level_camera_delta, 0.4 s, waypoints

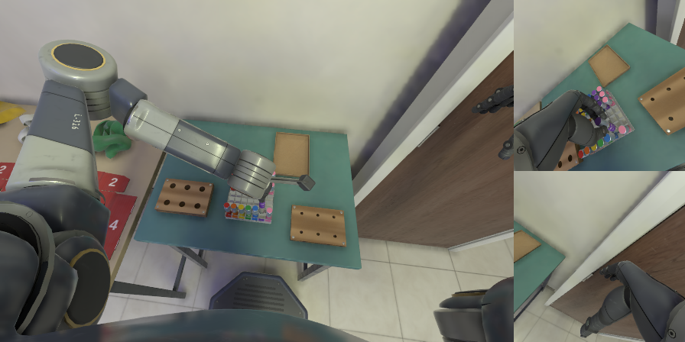R 465 336 298, 0 100 0, 12 0 99, 96, tips 15 -12 123, 21 106 124, 4 106 125, -13 107 122, -28 104 102. L 15 558 257, -2 98 -21, -12 -21 -97, 9, tips 15 -36 124, 24 -59 125, 6 -60 125, -10 -43 56, -22 -42 51. Base. Head 7 59. Camera 1546, 0 86 51, 100 0 0

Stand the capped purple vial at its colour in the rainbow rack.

R500500500500500500500 L499510492500500500491t501483494i498511496m499508496r500501500l500500500 B500500500
